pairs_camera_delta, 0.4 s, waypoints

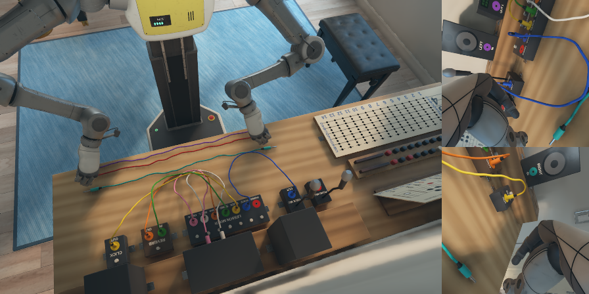R -499 113 987, -59 52 62, 26 85 -46, 13, tips 15 30 134, 16 72 135, 7 47 80, -11 43 71. L 174 -41 1094, 53 29 79, -14 -90 42, 14, tips 15 -29 134, 17 -71 136, 7 -47 80, -11 -43 71. Base. Camera 1074, 4 -47 -88

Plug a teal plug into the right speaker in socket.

R: position x=-10 y=+41 z=+72 rotation rx=-3.3 ry=-14.9 rz=+6.4 grip=-1 thumb thumb_x=+0 thumb_y=+0 thumb_z=+0 index index_x=-1 index_y=+0 index_z=+0 middle middle_x=+0 middle_y=+0 middle_z=+0 ring ring_x=+0 ring_y=+0 ring_z=+0 | L: position x=+33 y=+27 z=+81 rotation rx=+0.8 ry=+13.9 rz=-10.1 grip=+1 thumb thumb_x=+0 thumb_y=+1 thumb_z=+0 index index_x=+0 index_y=+0 index_z=+0 middle middle_x=+0 middle_y=+0 middle_z=-1 ring ring_x=+0 ring_y=+0 ring_z=-1 | base forward=+0 left=+0 turn_left=+0.0
